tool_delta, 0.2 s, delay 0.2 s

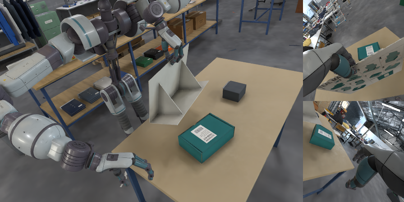R -171 681 425, 36 92 -14, 93 -35 7, 86, tips 21 5 154, 30 111 155, 5 111 155. L 28 466 947, -11 99 9, -83 -14 55, 0, tips 21 -49 153, 29 -67 154, 5 -68 153. Base. Camera 1673, -10 60 80, 99 17 0

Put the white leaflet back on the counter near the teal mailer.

R499500501500500500499t500501500i500500500m500500500 L583520502500500509500t502479491i500514494m501506497 B500500500
